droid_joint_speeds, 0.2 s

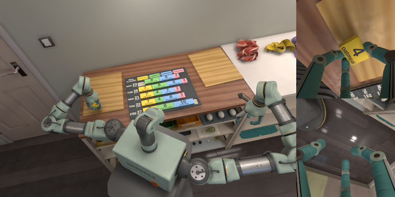R joints 115 62 -91 105 -124 136 -130, 428 -355 166, 0 0 -100, 56 -83 0, 48, tips 0 -54 147, 18 11 147, -19 10 147. L joints 101 114 -81 127 -134 137 5, 186 526 62, 0 0 -100, 74 67 0, 31, tips 0 48 147, 9 -6 146, -10 -6 146. Torso joints 264. Base. Camera -220 -212 1041, 50 36 -79, 48 -87 -10

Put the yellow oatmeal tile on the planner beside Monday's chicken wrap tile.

[0.01, 0.00, 0.00, -0.01, 0.00, 0.01, -0.01, 0.66, 0.000, 0.000, 0.000, 0.000, 0.000, 0.000, 0.000, 0.000, 0.000, 0.02, -0.66, -0.04, -0.12, 0.14, -0.05, 0.56, 0.89, 0.000, 0.000, 0.000, 0.000, 0.000, 0.000, 0.000, 0.000, 0.000, -0.003, 0.000, 0.000, 0.00]
